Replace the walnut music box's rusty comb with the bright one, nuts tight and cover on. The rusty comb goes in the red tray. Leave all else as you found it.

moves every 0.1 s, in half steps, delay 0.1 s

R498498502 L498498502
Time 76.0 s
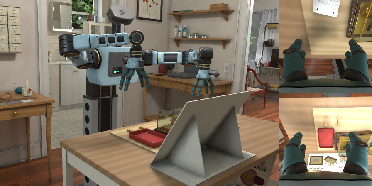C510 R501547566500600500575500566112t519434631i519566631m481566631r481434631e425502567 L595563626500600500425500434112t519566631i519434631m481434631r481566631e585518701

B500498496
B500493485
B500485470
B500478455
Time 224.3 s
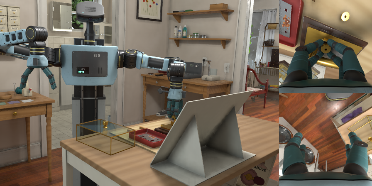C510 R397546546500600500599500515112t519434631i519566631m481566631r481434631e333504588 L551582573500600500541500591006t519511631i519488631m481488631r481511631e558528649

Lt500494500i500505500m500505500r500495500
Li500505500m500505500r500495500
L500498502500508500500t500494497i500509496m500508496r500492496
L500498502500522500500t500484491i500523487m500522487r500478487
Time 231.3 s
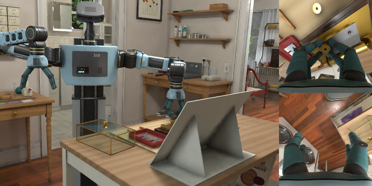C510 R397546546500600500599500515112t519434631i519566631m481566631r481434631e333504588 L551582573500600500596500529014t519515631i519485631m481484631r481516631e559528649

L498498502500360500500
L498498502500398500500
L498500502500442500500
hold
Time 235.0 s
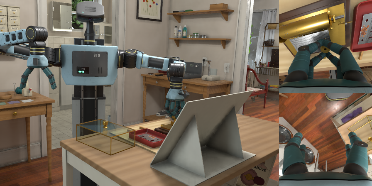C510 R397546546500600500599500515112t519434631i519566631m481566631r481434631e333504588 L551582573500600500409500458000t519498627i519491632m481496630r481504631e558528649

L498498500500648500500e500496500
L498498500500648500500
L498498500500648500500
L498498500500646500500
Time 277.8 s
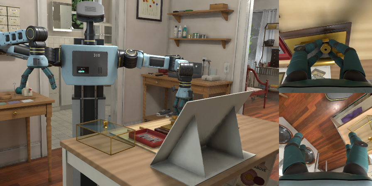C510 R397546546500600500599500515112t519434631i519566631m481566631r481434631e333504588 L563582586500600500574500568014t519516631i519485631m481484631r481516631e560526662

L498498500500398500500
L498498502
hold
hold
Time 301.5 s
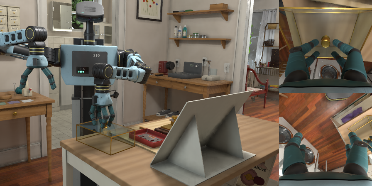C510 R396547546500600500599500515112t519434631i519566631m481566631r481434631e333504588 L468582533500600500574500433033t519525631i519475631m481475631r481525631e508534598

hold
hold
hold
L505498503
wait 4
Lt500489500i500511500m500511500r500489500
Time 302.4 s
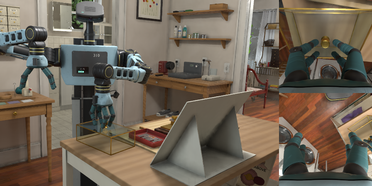C510 R396546546500600500599500515112t519434631i519566631m481566631r481434631e333504588 L469582533500600500574500433033t519525631i519475631m481475631r481525631e509534599

hold
Lt500496499i500507498m500508498r500493498
Lt500486494i500524489m500524489r500477489
Lt500474485i500541473m500538474r500462474
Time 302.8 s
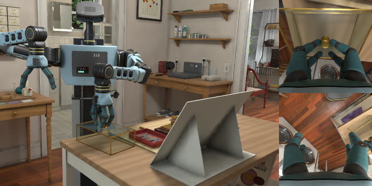C510 R396546546500600500599500515112t519434631i519566631m481566631r481434631e333504588 L469582533500600500574500433017t519516630i519483631m481489629r481511629e509534599

Lt500467478i500548459m500542463r500458463
Lt499468479i500547460m500535468r500465469
Lt499468480i500548459m500535468r500465469
L502490502
L501478504
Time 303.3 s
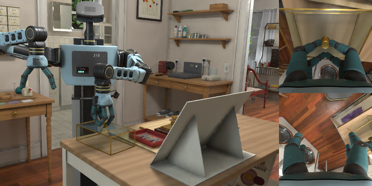C510 R396546546500600500599500515112t519434631i519566631m481566631r481434631e333504588 L469582533499600500575500433014t518515629i519484630m481496626r481505626e509535599

L501452504
L501418504
L505384507500498500500
L516364510500494500500
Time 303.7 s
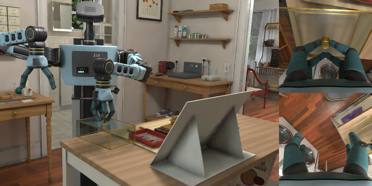C510 R396547546500600500599500515112t519434631i519566631m481566631r481434631e333504588 L469575533499600500575500433014t518515629i519484630m481496626r481505626e509532598

L537366518500484500500e526422500
L567384528502470500500e553416516
L591414538502460500500e580420530
L608444546502452500500e594444546
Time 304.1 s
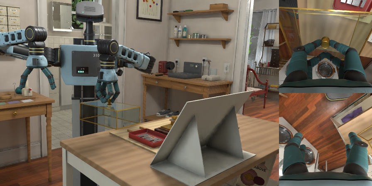C510 R396547546500600500599500515112t519434631i519566631m481566631r481434631e333504588 L475556535499600499581500441014t518515629i519484630m481496626r481505626e513521598

L617470551502448500500e595470552
L619486550502448500500
L619494550502446500500
L619494548502446500500
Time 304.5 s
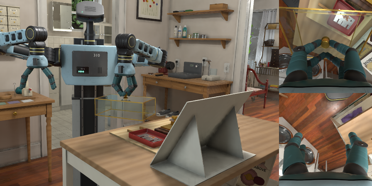C510 R397546546500600500599500515112t519434631i519566631m481566631r481434631e333504588 L493551542499600499594500465014t518515629i519484630m481496626r481505626e529515606

L619496550502446500500
L617494551502448500500
L617496551502448500500
L617496549502448500500
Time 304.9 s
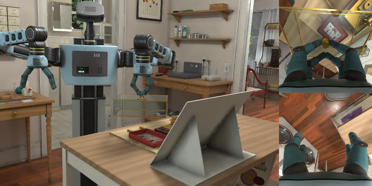C510 R397546546500600500599500515112t519434631i519566631m481566631r481434631e333504588 L514551550499600499600501497014t518515629i519484630m481496626r481505626e544516619

L617496549502446500500
L617494549502446500500
L615494549502446500500i499548458
L615494549502448500500
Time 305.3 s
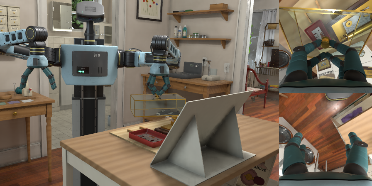C510 R397546546500600500599500515112t519434631i519566631m481566631r481434631e333504588 L533551558499600499596501527014t518515629i519484630m481496626r481505626e552517630

L615494549502448498500
L615494549502448498500
L613496549502448498500
L609498548502450500500
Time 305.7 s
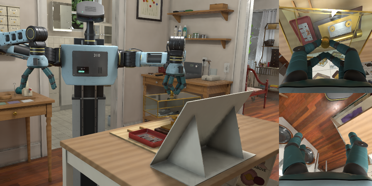C510 R397546546500600500599500515112t519434631i519566631m481566631r481434631e333504588 L550551564500600499586501550014t518515629i519484630m481496626r481505626e555518637

L594500542502456500500
L572502531500466500500t501468481i499548458
L544502520500478498500i499548458
L520500511i499548458
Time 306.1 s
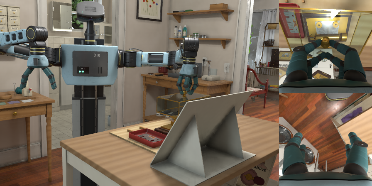C510 R397546546500600500599500515112t519434631i519566631m481566631r481434631e333504588 L565552570499600499572501569014t519515629i519484630m481496626r481505626e557518644

Li499548458
L499494504i499548458
Li499548458
Li499548458
Li499548458
Li499548458
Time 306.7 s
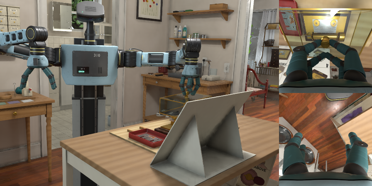C510 R397546546500600500599500515112t519434631i519566631m481566631r481434631e333504588 L567553571500600499570500571014t519515629i519484630m481496626r481505626e558518645

L494492501502500502500i499548458
L492492501i499548458
L490492502i499548458
Li499548457
hold
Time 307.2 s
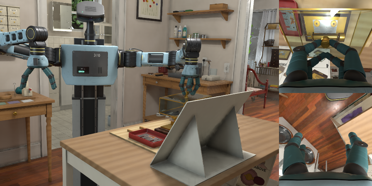C510 R397546546500600500599500515112t519434631i519566631m481566631r481434631e333504588 L566553571500600500570500571014t519515629i519484630m481496626r481505626e558518644

hold
hold
L495502505498502500500t499472485i499545465m500531475r500469475
L493514505496502501500t499475488i498541470m500528479r500472480
L493532507494502503500t500477489i498539473m500525482r500475483
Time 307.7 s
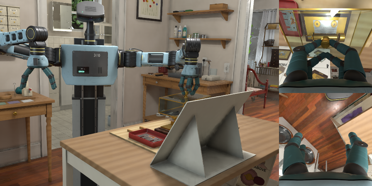C510 R397546546500600500599500515112t519434631i519566631m481566631r481434631e333504588 L566553571500600500571500571014t519515629i519485630m481496626r481505626e558519645

L493548507t500479490i498537476m500523484r500477485
L495560505t500479491i498535478m500522486r500478486
L497562505t500480491i498534479m500521487r500479487
L496552503t500481492i498533480m500520488r500480488
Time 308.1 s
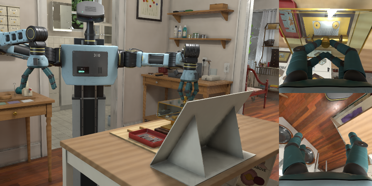C510 R397546546500600500599500515112t519434631i519566631m481566631r481434631e333504588 L565561571499600498571503570015t519516630i519485630m481495626r481505626e558520648

L496538503i498533481
L496520503i498532481m500519488r500481488
Lt500481492i498532482r500481489
Li498531482
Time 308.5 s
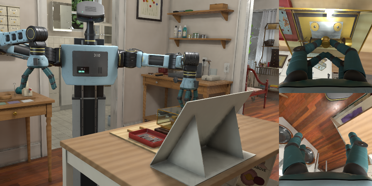C510 R397546546500600500599500515112t519434631i519566631m481566631r481434631e333504588 L565569571499600498571503570015t519516630i519485630m481495627r481505627e559522649

Li498531482m500519489
Li498531482
Li498531482
L496496503500500498500i498531482r500482489
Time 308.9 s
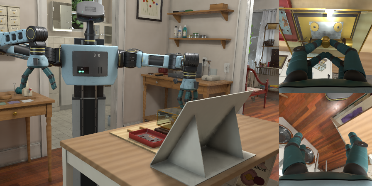C510 R397546546500600500599500515112t519434631i519566631m481566631r481434631e333504588 L565569571499600497571503570015t519516630i519485630m481495627r481505627e559523649

L498500502501498496500i498531482
L498504502503498493500i498531482
L498506502i498531482
L496508503i498531482
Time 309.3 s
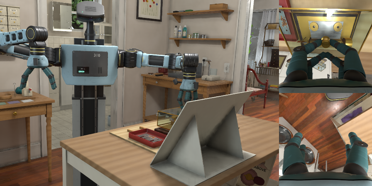C510 R397546546500600500599500515112t519434631i519566631m481566631r481434631e333504588 L565570571500600498571501571015t519516630i519485630m481495627r481505627e559523649

L496508503i498531482
L496504503i498531482
L496500503i498531482
Lt500482492i498531482
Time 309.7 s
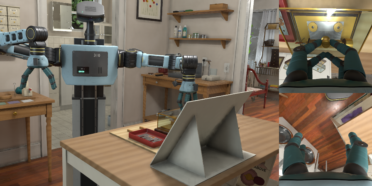C510 R397546546500600500599500515112t519434631i519566631m481566631r481434631e333504588 L565572571502600499570500571015t519516630i519485630m481495627r481505627e559523648

Li498531482
Li498531482
Li498531482
L496500503t500486494i498524488m500514492r500486492
L496498503t500495499i499509497m500505498r500495498
Lt500501500i500499500m500499500r500501500
L498496502t500503500i500497500m500497500r500503500
L498494502t500505500i500495500m500495500r500505500
L498482502t500518500i500483500m500479503r500521503
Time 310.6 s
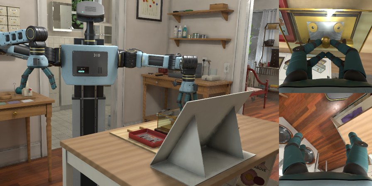C510 R397546546500600500599500515112t519434631i519566631m481566631r481434631e333504588 L565572571502600499570500571022t519520630i519481631m481492628r481509627e559523648

L497468505t500528500i500473500m500466503r500534503e501486496
L492440511t500534500i500465500m500457503r500542503
L484418525t500531500i500465500m500459501r500541501
L464418556m500472499
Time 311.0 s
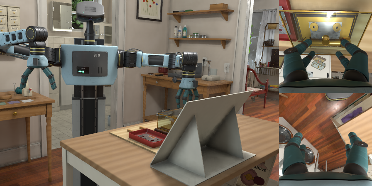C510 R397546546500600500599500515112t519434631i519566631m481566631r481434631e333504588 L565566572502600499570500571083t519552631i519452632m481456632r481544632e559522649

L444434586r500516499
L433458604m500494499
L431474606
L445486588
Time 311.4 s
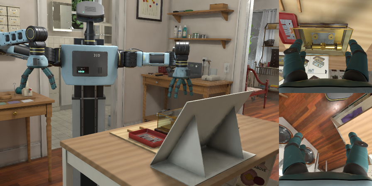C510 R397546547500600500599500515112t519434631i519566631m481566631r481434631e333504588 L557556584502600498570500571112t519566631i519434631m481435631r481566631e560519658

L459492563m500499500
L476496538
hold
hold
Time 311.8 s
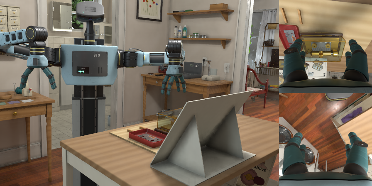C510 R397546546500600500599500515112t519434631i519566631m481566631r481434631e333504587 L550555594502600498570500571112t519566631i519434631m481434631r481566631e560519668

hold
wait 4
L500500500
hold
hold
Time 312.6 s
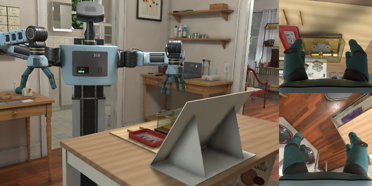C510 R397546546500600500599500515112t519434631i519566631m481566631r481434631e333504587 L550555594502600499570500571112t519566631i519434631m481434631r481566631e560519669

hold
hold
hold
hold
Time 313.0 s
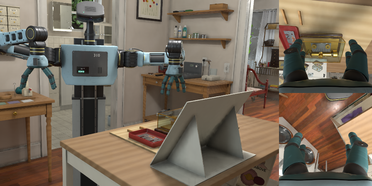C510 R397546546500600500599500515112t519434631i519566631m481566631r481434631e333504587 L550555594502600499570500571112t519566631i519434631m481434631r481566631e560519669

hold
hold
hold
hold
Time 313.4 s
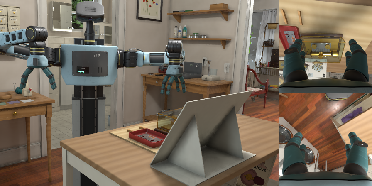C510 R397546546500600500599500515112t519434631i519566631m481566631r481434631e333504587 L550555594502600499570500571112t519566631i519434631m481434631r481566631e560519669

done
